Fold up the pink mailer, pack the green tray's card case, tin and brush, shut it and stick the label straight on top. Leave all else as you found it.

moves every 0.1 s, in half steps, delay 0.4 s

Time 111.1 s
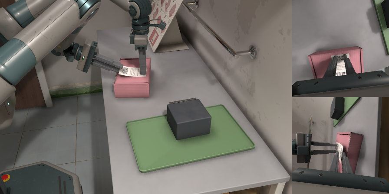C535 R467647516591542496458591502012e445563469 L489651515500600500496500400027e424564567

R551468496500500506500
R589492494501500511497
R606512492503500513500
R591530494501498511500
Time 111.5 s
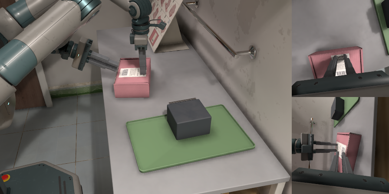C535 R462645517590542496458591502012e445564469 L489651515500600500496500400027e424564567

R560548494502498509500
R521554498501498504491
R488544499
R463526500500500500500
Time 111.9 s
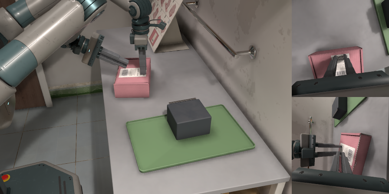C535 R475642516588547496453588503008e450561461 L489651515500600500496500400027e424564567

R446516501
R429516501
R420516503
R431516501
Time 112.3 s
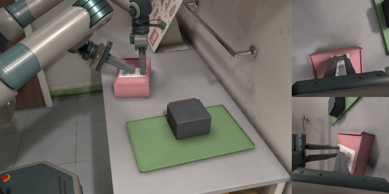C535 R480649516587549496451587503000e455566459 L489651515500600500496500400027e424564567

R456516502
hold
hold
hold
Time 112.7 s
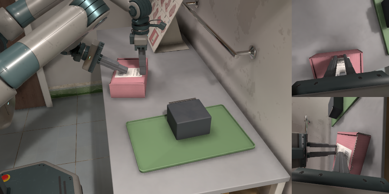C535 R471649516588547496453588503000e452566464 L489651515500600500496500400027e424564566

R485476494
R486438482e503446459 L502504499
R482408447e503420437 L502474501
R479398411501500502518e487388421 L501442504
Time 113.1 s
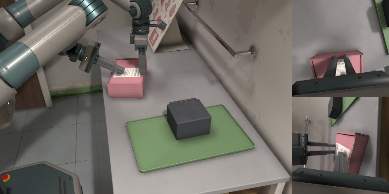C535 R469649516589546496454589503000e450567465 L489651515499600500496500400027e424564566

R470406386e471374417 L501410519
R466414383500502500540e454370419 L499398539501500498504
R473440411500502500528e463406440 L500406566
R487468451499502502518 L503420586500500500533
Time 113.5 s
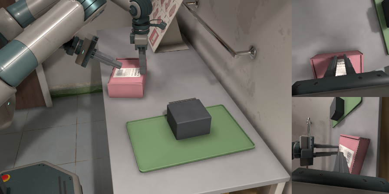C535 R467642514587549496451587502000e450560461 L489651515499600500496500400027e424564566

L503430599e467486534
R499498496 L504436597e469488531
R499498498498502499500 L501452569
L499472535
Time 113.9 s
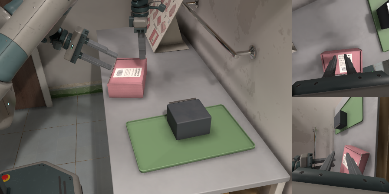C535 R462628496587549497451587502046e444540448 L489636521500600500496500400031e419558569

hold
hold
R499500498
L499498498
